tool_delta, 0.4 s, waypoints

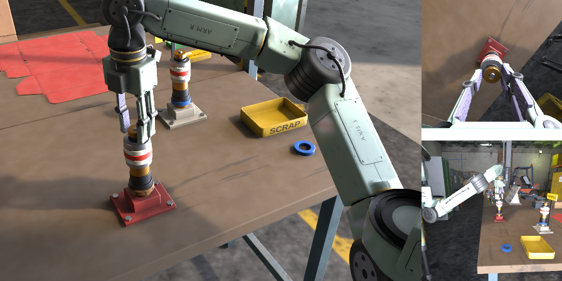R -137 478 706, 0 100 0, 87 0 -49, 39. Camera 687, 1 58 81, 100 -2 0

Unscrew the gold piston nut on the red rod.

R500500499500500460483
